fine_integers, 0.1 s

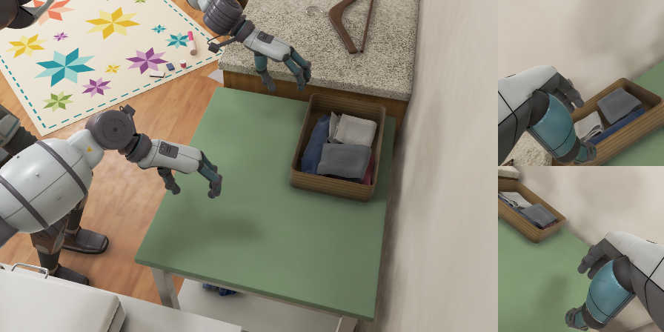R 707 -197 177, 17 3 -98, 98 14 17, 70, tips 21 13 153, 30 103 155, 5 103 155. L 856 183 206, 38 -5 -93, -92 13 -38, 69, tips 21 -13 153, 30 -103 154, 5 -102 154. Camera 1004 -855 1079, -16 63 -76, 97 23 -1
70722,-19716,17684,19857,22816,2080,6966,2104,1280,15329,3028,10253,15452,528,10319,15464,85571,18318,20645,-18711,21578,-4255,6874,2100,-1338,15324,2969,-10254,15450,546,-10249,15438

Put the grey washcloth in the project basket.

70731,-19730,17717,19884,22796,2081,7010,2110,1283,15327,3024,10276,15453,531,10341,15467,81897,19486,20461,-18994,21851,-3837,6917,2103,-1311,15322,2967,-10277,15451,549,-10208,15442
